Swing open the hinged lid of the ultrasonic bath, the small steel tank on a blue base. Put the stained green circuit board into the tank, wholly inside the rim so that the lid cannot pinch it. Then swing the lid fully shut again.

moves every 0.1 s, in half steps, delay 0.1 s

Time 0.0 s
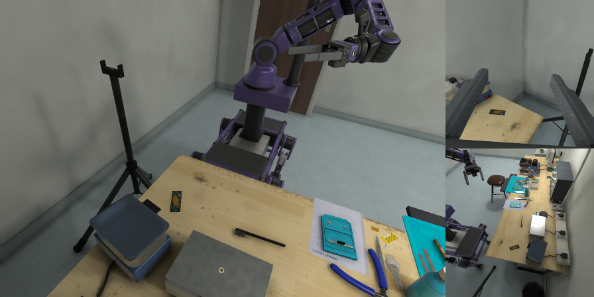C537 R548540407402511481482508598080e618510503

hold
R492506492502496500500
R481514481504492502460
R466524468508488500460
R452534456510482498460
R439542449512478493460
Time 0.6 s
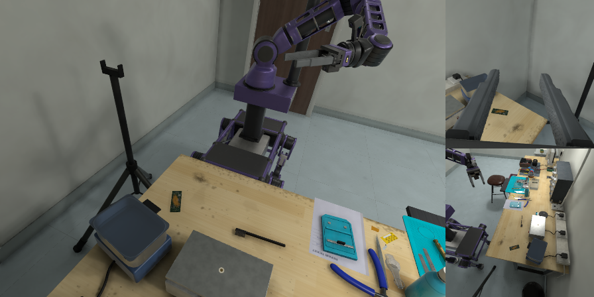C537 R542544402404512475475504597045e617510501

R435550443511474489469
R433554441511474485500
R433556443513476483500
R435556447513476483500
R439556451511476481500
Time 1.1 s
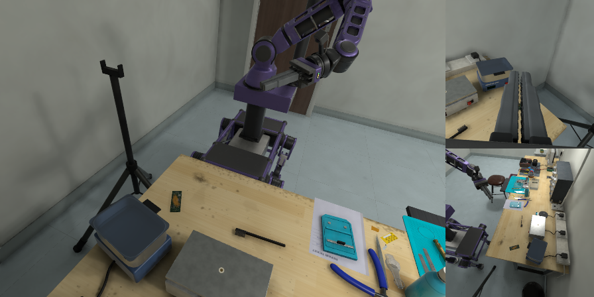C537 R523559386415528456453497588003e610507488

R446558455511476481500
R446558457511478483500
R448560459511478483500
R448562461509480484500
R448562461509480486500
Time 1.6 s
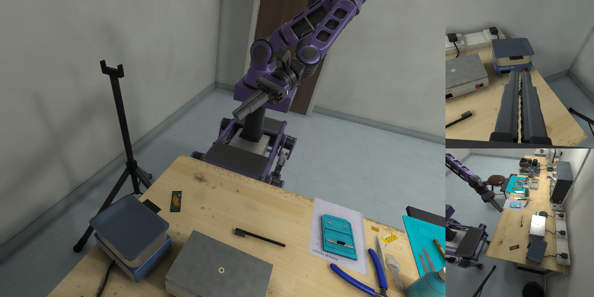C537 R508576374431545444436497577003e600508472

R448564461511480485500
R442566463513482483500
R438568463513482483500
R438566461511482485500
R438564461511484487500e413522442
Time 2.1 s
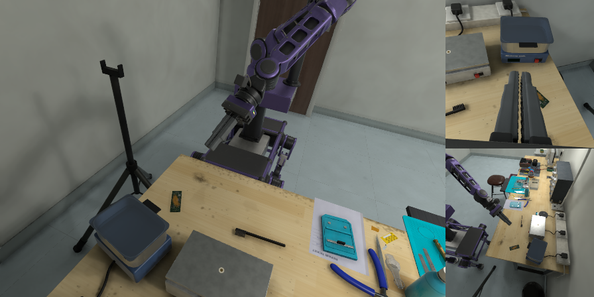C537 R494592364446559440425499566003e585511458

R440562463511486487500e431542441
R444560465511488487500e457568438
R448564465511488489500e461578440
R448568463512490491500e445574447
R450566464512492491500
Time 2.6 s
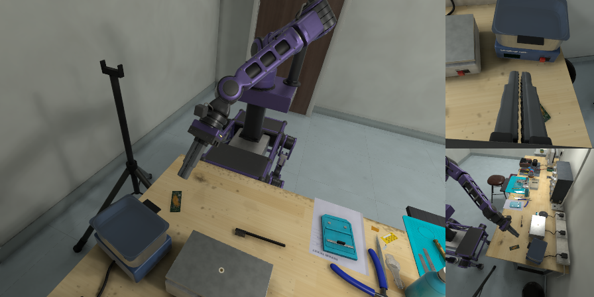C537 R477611353461572442417500556003e564528439

R460558468510494494500
R471544475506496496500
R481530483504498498500
R490516491
R496506496500498500500
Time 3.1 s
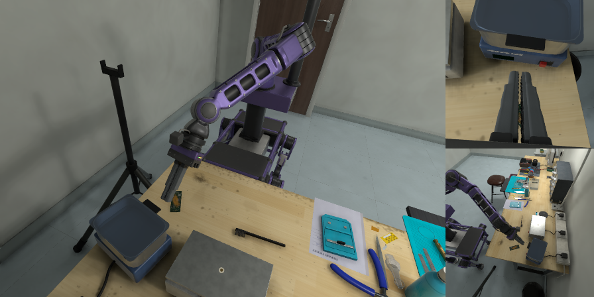C537 R470622347466577446415500553003e554539433

hold
hold
R500502498
R494506490
R487508483
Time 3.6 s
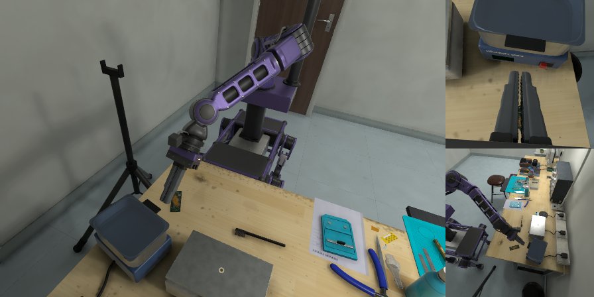C537 R470622347466577445415500552003e553540433

R483508477
R481506477
R483502479
R487498485
R494484490498500500500
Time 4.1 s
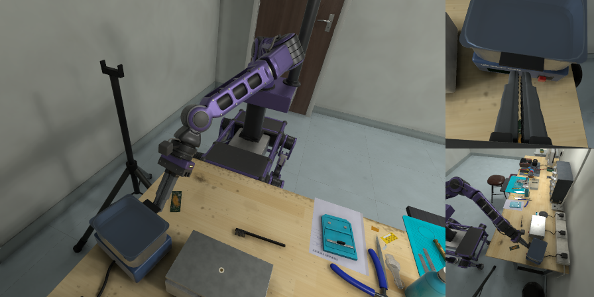C537 R465624341466577445415500553003e548546431

R498470494496500500500
R498452496492502504500
R496440492488502507500
R489430485486502509500
R481426475485504511500
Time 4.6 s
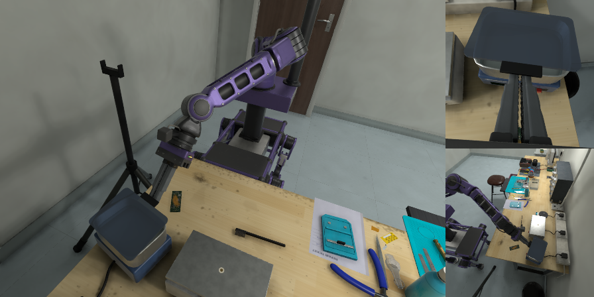C537 R463610338462570440416501554003e550541433

R474428465483504513500
R470432457483504513500
R464442452483504511500
R461454444483504511500
R457468440483504513500
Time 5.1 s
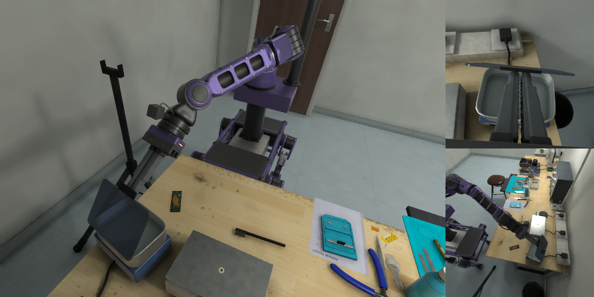C537 R455593326453556432418500557003e545543432

R457478440483502513500
R464488452484502509500
R476494467488502507500
R491498482
R496500494
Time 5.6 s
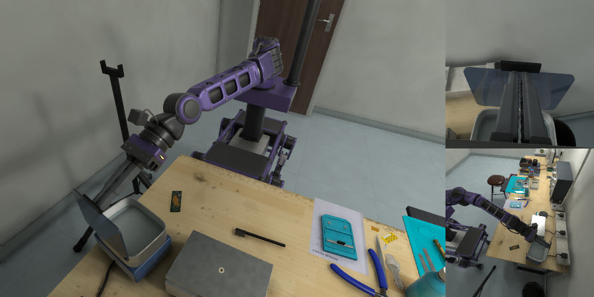C537 R447590316448544427419500558003e535554431

hold
hold
R511498513500496500500
R521498527502492500500
R534504540504490500500
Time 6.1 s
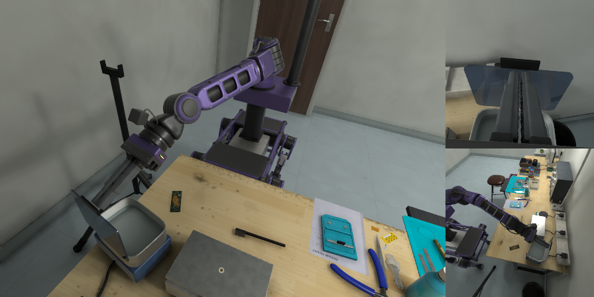C537 R449589318450544426417500556003e537549431

R537514550504488500540e552446507
R543522562506480500540e558462507
R544532570508474500540e552476505
R540540574508470498537
R538550570508468498500
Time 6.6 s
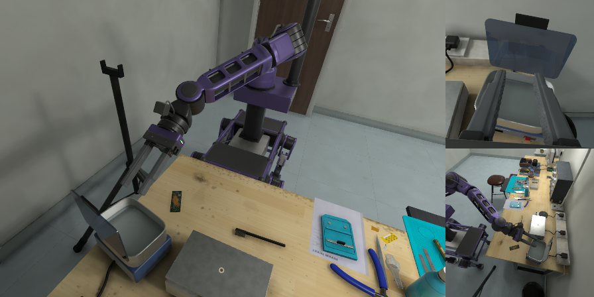C537 R459596333463548421409499542043e549540433

R533558568508466498500
R531564567510466498500
R529568565510468498500
R529572557508470498500
R524576549506474498500
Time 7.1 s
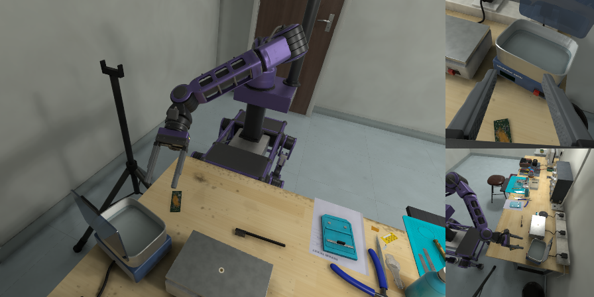C537 R468612351488554417401498513058e550540433

R520578543506478498500
R520576535506480498500
R515570529504484498500
R513558521504488500500
R509542514502492500500
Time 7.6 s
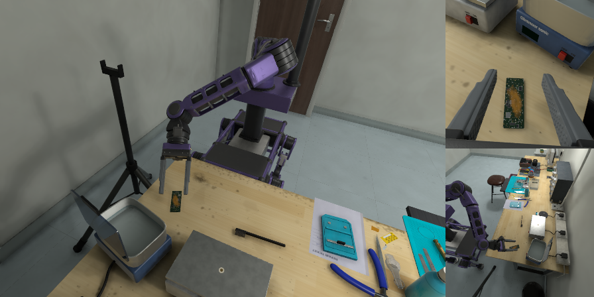C537 R474633362505558419400499494058e544551430

R504524508
R500510504502498500500
hold
hold
hold
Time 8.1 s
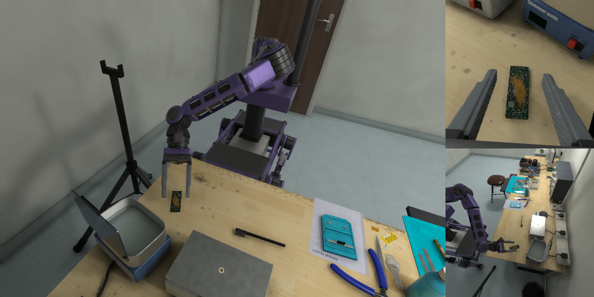C537 R474636363507559420400500492058e543553430

R500502500
R500504500
R500506500
R498508500
R498508500500500498500
R500508500
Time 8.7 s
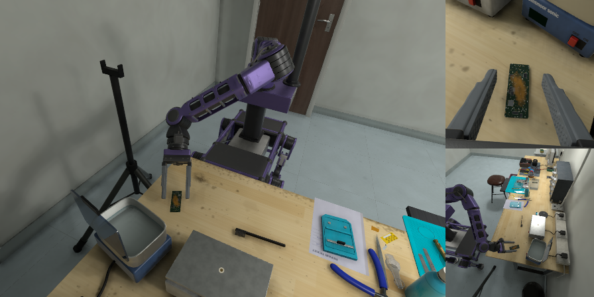C537 R474638363507559420400500492058e542555430

R500508500
R500508500
R498508500
R500508500
R500506500
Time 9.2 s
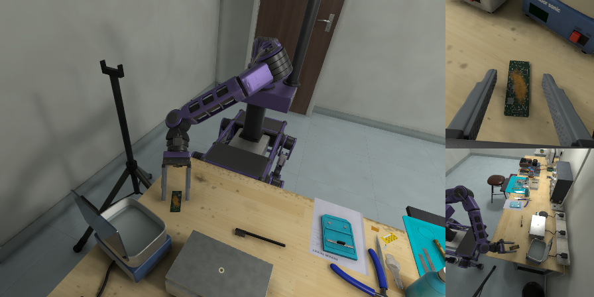C537 R474640363507559420400500492058e541556430

R500506500
R500506500
R500504500
R500504500
R500506500
R500500500
hold
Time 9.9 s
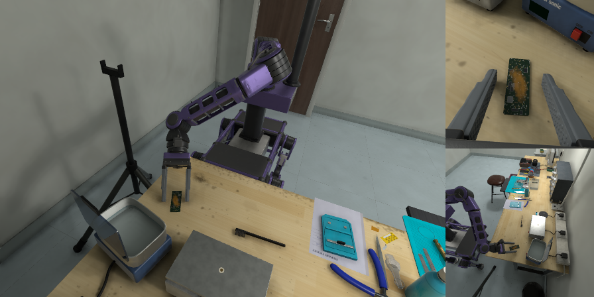C537 R474641363507559419400500492058e541557430

R500500500500500500500
hold
hold
hold
R500500500500500500468
hold
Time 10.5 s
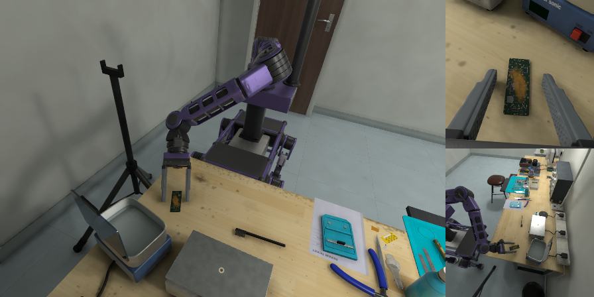C537 R474641363507559419400500492058e541557430

hold
hold
hold
R502500500500500500493
hold
hold
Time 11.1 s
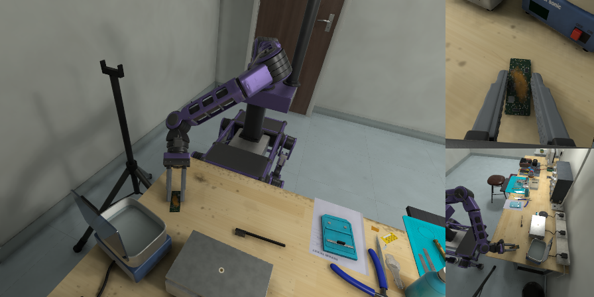C537 R474641363507559419400500492029e541557430

hold
hold
R498482498
R496460496500504500500
R493440488502514500500
R487426479504522500500
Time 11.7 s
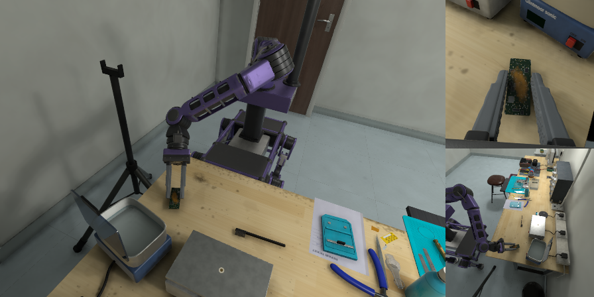C537 R473635362505559419400500494029e542554430

R485416471506528498500
R480414467506534498500
R478420461506536500500
R474430453506536500500
R469446441506536500500
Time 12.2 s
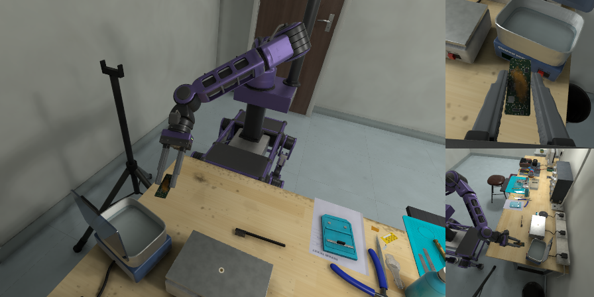C537 R467612352481564425404501526029e552538434

R464458430506536500500
R464472424504534498500
R462486422502530498500
R466504426502524500500
R471520433502518500500
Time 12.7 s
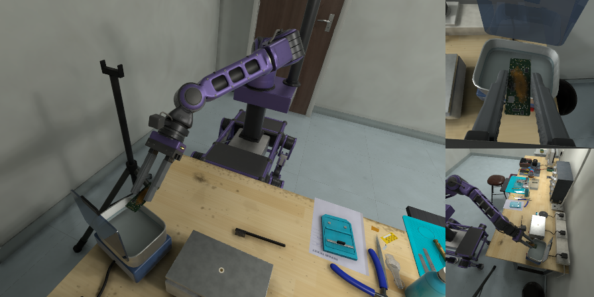C537 R458605332461567437415500553029e545548431

R480526451502512498500
R486524469500506498500
R493514484
hold
hold
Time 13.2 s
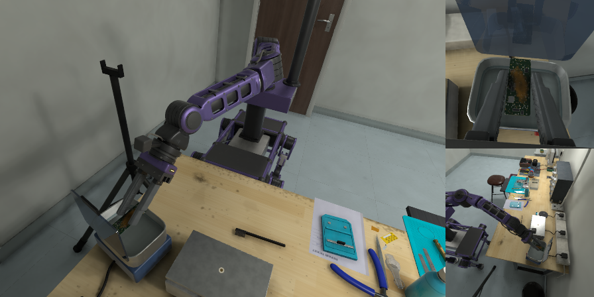C537 R454609324457567440418500558029e536559430

hold
R502516500500502500500
R502532500
R504544498
R502546498
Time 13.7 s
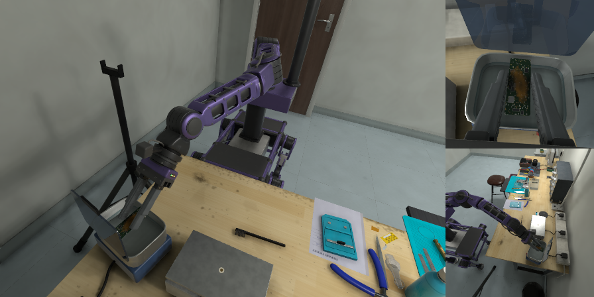C537 R455614323457567440419500558029e536561430

R502544498
R500536500
R500526500
R500518500
R502510500e492494500
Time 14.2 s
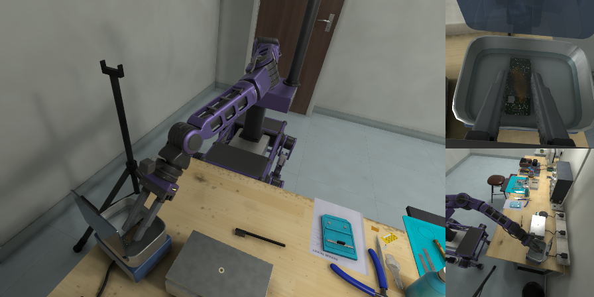C537 R455624323457567440419500558029e534564430

hold
hold
hold
R498498500500502500510
R500498500500502500509
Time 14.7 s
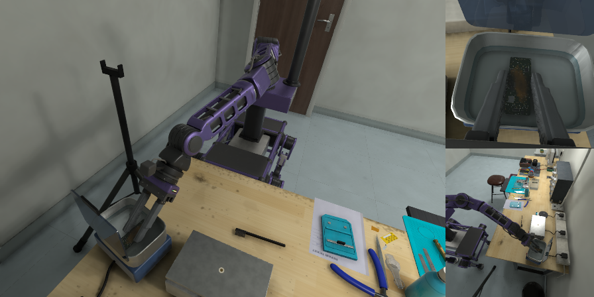C537 R455625323457567440419500559036e533563430

R500500500500500500500
hold
R500498502
R504482506
R508460510
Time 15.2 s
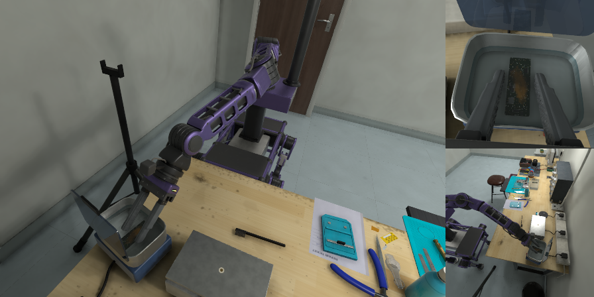C537 R455623324457567440419500559038e534561430

R511438513498500502500
R509426516494500504500
R502416510485500511500
R494414500477500517530e529436513
R488424493475500519500e520460509
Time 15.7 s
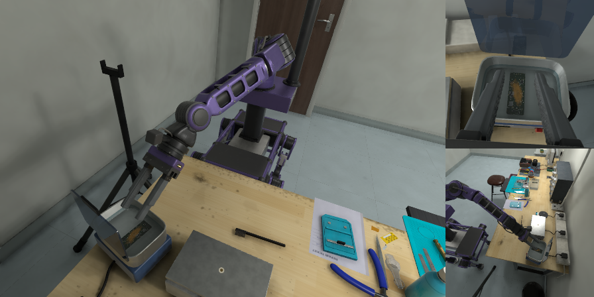C537 R457605326453559434419501558038e541547431

R483438487477500517500e510484504
R479446483479502517500e510506498
R475446479477502517500e517538489
R477452477479500517500e519558485
R483462479483498513500
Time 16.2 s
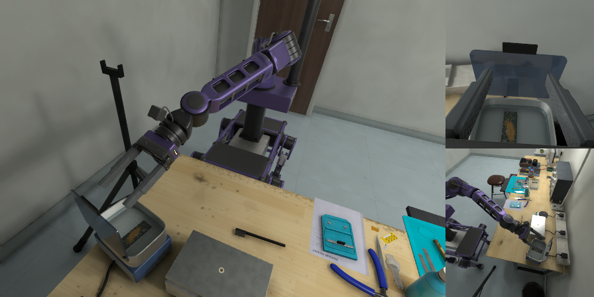C537 R451589322445536425419500559068e545545432

R491474484488500509500
R496488492494500504500
hold
hold
hold
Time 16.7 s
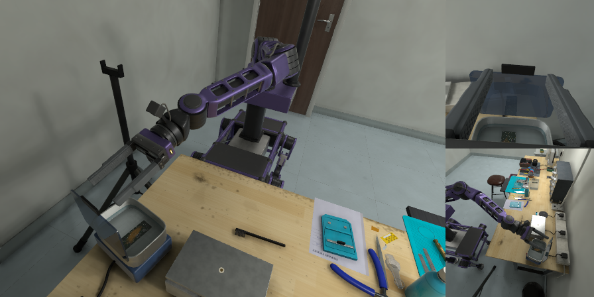C537 R450584320444528422419500558068e547553430

R491504486500500500494
R483506473
R476506469
R483500473
R489498485
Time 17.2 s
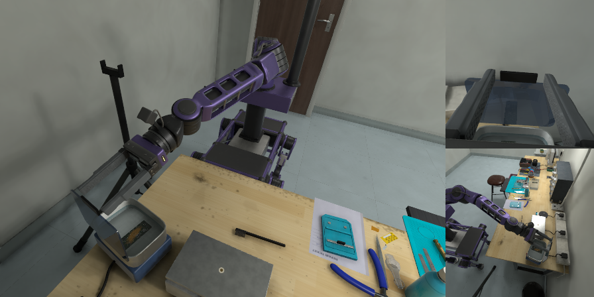C537 R446586314444528422419500559062e535553431

hold
hold
R500502500500498500487
hold
hold
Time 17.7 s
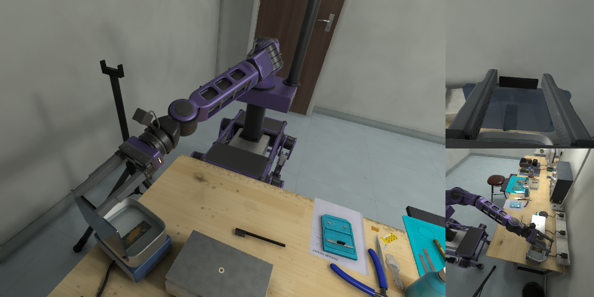C537 R445585313444528422418500558051e533553431

R498500500500502500497
hold
hold
R500500502500500500508
hold
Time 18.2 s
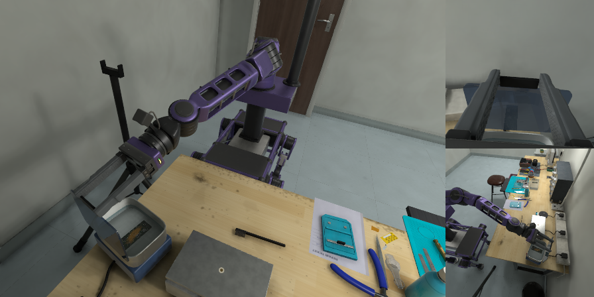C537 R445585313444527422419500558050e533553431

hold
hold
hold
hold
R507500514504500496500
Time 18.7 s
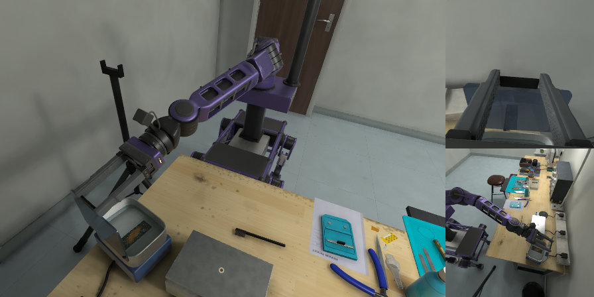C537 R446585313444527422419500558050e534553431

R515500527510500492500
R524504539513500489500e527436511
R530510543517500487500e529438513
R534516544519500485500e533452510
R532524544519500485500e538470506
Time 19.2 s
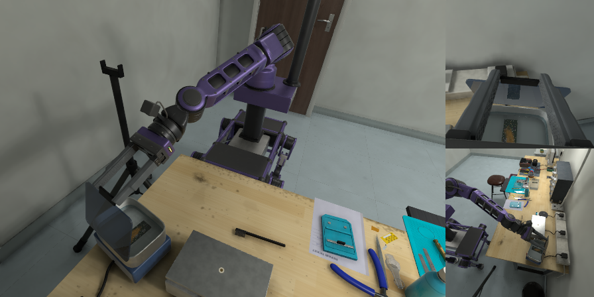C537 R452588323448543426418500558050e541539434

R530530541519500487500e540488502
R528536537517500487500e532496498
R526542535519500485500
R522546531519500485500
R519550527519500487500
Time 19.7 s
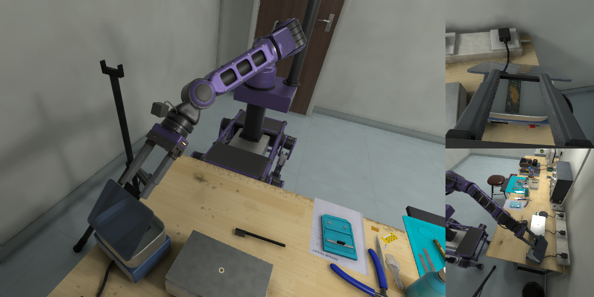C537 R459597333455561435418501558050e548538434

R517554525519500487500
R513558521519500485500
R511556517519500487500
R507548512515500489500
R504538506512500491500
